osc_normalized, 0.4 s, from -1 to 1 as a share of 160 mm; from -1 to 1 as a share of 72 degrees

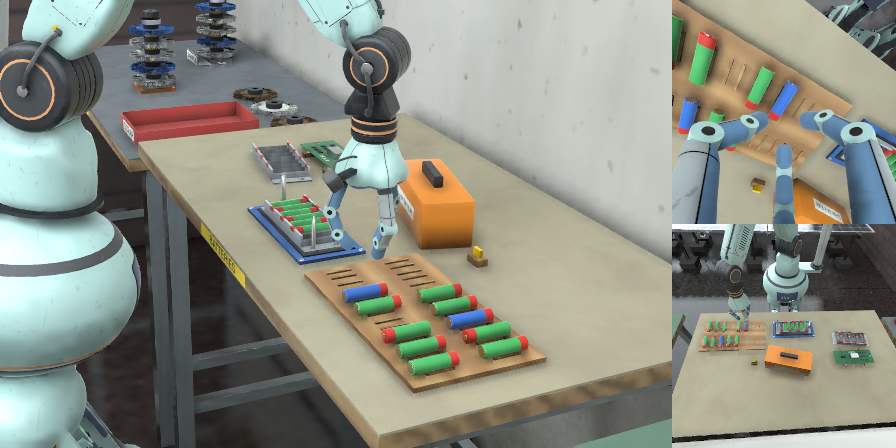R 347 -252 95, 0 3 -100, 1 100 3, 37, tips 0 -27 147, 23 13 147, -23 13 146. Base. Camera -205 -1324 629, 39 83 -39, 91 -42 2

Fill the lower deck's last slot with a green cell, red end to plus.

[-0.014, -0.196, -0.211, -0.005, 0.003, 0.002, 0.47, 0.000, 0.000, 0.000, 0.000, 0.000, 0.000, 0.000, 0.000, 0.000, 0.000, 0.000, 0.000]
